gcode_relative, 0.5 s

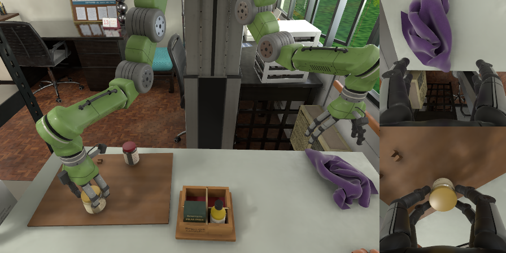R 567 -361 68, 0 0 -100, 49 87 0, 47, tips 18 -31 146, 18 32 146, -18 32 147, -18 -32 147. L 364 384 135, 0 0 -100, 0 -100 0, 126, tips 18 74 147, 18 -74 147, -18 -74 147, -18 74 147. Base. Camera 977 -35 645, -79 -6 -61, -6 100 -2

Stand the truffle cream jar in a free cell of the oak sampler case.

T1 G91 G1 X0.4 Y1.0 Z-0.6 A0.0 B0.0 C0.0 S26.0
T1 M100 (thumb) 0.0 18.4 -6.7
T1 M100 (index) 0.0 -26.5 -9.4
T1 M100 (middle) 0.0 -26.2 -9.8
T1 M100 (ring) 0.0 26.7 -9.5
